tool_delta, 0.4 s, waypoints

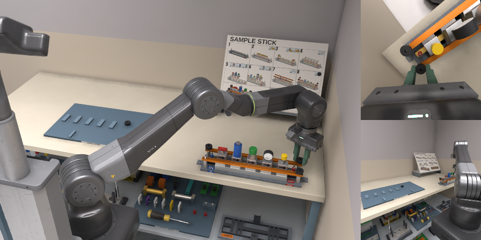R 417 867 1084, 0 100 0, -69 0 72, 25. Base. Camera 933, -1 54 84, 100 1 0

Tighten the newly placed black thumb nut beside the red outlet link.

R500499500500500516515 B500500500
